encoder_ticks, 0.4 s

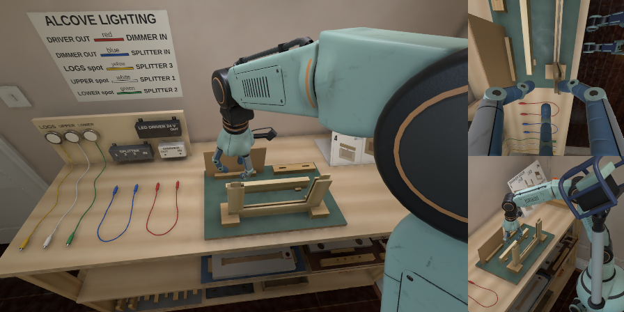R joints -21 11 95 -6 63 -127, 447 154 239, 5 -2 -100, -87 50 -6, 43, tips 0 -30 147, 26 15 146, -26 15 146. Torso joints 270. Base. Camera 55 201 664, 72 -8 -69, -10 -99 0
1813,2175,3133,1983,2770,598,43,0,-30,147,26,15,146,-26,15,146,270,0,0,2048

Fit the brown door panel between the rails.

1845,2265,3006,1998,2825,1041,44,0,-30,147,26,15,146,-26,15,146,270,0,0,2048
